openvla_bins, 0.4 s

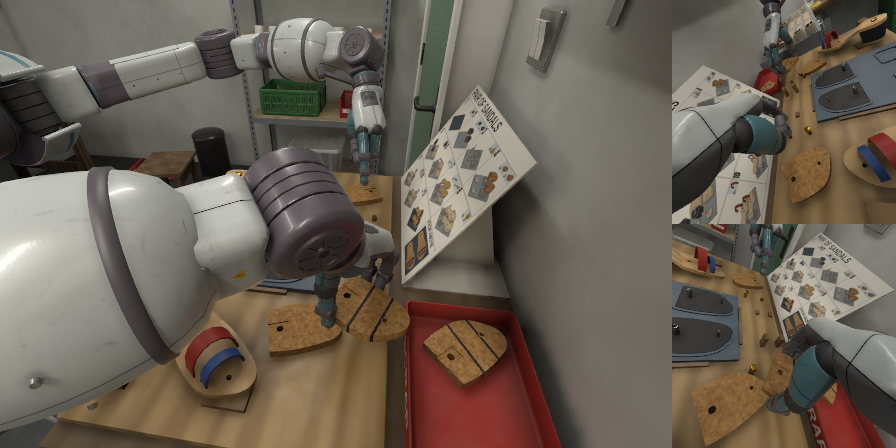R 24 105 491, -3 79 61, 66 -44 61, 77, tips 22 8 153, 29 104 155, 6 106 155. L 64 -141 783, 0 83 56, -21 -55 81, 0, tips 44 -95 117, 40 -136 150, 8 -50 81. Base. Camera 463, 0 -81 -59

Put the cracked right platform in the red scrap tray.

182 156 89 127 159 148 132 128 128 128 128 128 128 128 128 128 136 119 139 129 122 124 0 128 128 128 128 128 128 128 128 128 128 128 128
